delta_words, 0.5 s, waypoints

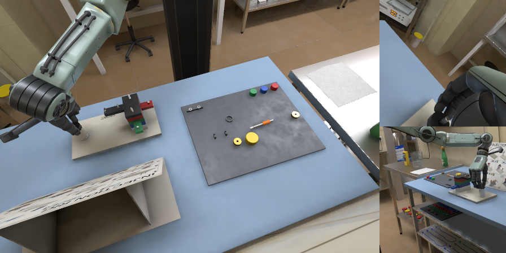R -390 512 332, 0 100 0, -59 0 80, 28, tips 19 32 148, 31 79 149, 9 80 150, -13 51 67. Base. Camera 600, -4 85 53, 100 4 0

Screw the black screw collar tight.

R right 1 near 1 ccw 4 open 3t500498500i500502500m500502500r500500500
